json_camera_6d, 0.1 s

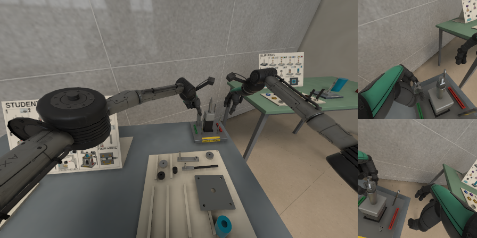R 259 -57 617, -15 81 57, 7 -57 82, 59, tips 15 10 124, 24 84 126, 6 83 125, -10 40 66, -21 39 60. L 110 -40 641, 41 74 54, 7 56 -82, 11, tips 15 -28 125, 15 -63 126, 7 -45 62, -11 -43 56, -22 -42 51. Base. Head 6 21. Camera 1210, -3 -82 -57
{"right": {"position": [0.259, -0.057, 0.617], "rotation": [-0.986, -0.164, -0.032, 0.068, -0.569, 0.820], "gripper": 0.059, "thumb": [0.015, 0.010, 0.124], "index": [0.024, 0.084, 0.126], "middle": [0.006, 0.083, 0.125], "ring": [-0.010, 0.040, 0.066], "little": [-0.021, 0.039, 0.060]}, "left": {"position": [0.110, -0.040, 0.641], "rotation": [0.910, -0.375, -0.176, 0.072, 0.561, -0.825], "gripper": 0.011, "thumb": [0.015, -0.028, 0.125], "index": [0.015, -0.063, 0.126], "middle": [0.007, -0.045, 0.062], "ring": [-0.011, -0.043, 0.056], "little": [-0.022, -0.042, 0.051]}, "base": [0.000, 0.000, 0.000], "head": [0.107, 0.362]}

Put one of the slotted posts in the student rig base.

{"right": {"position": [0.259, -0.057, 0.617], "rotation": [-0.986, -0.164, -0.032, 0.068, -0.569, 0.820], "gripper": 0.059, "thumb": [0.015, 0.010, 0.124], "index": [0.024, 0.084, 0.126], "middle": [0.006, 0.084, 0.125], "ring": [-0.010, 0.040, 0.066], "little": [-0.021, 0.039, 0.060]}, "left": {"position": [0.109, -0.040, 0.641], "rotation": [0.910, -0.375, -0.176, 0.072, 0.561, -0.825], "gripper": 0.020, "thumb": [0.015, -0.022, 0.125], "index": [0.015, -0.071, 0.126], "middle": [0.007, -0.045, 0.064], "ring": [-0.010, -0.040, 0.059], "little": [-0.022, -0.041, 0.052]}, "base": [0.000, 0.000, 0.000], "head": [0.107, 0.362]}
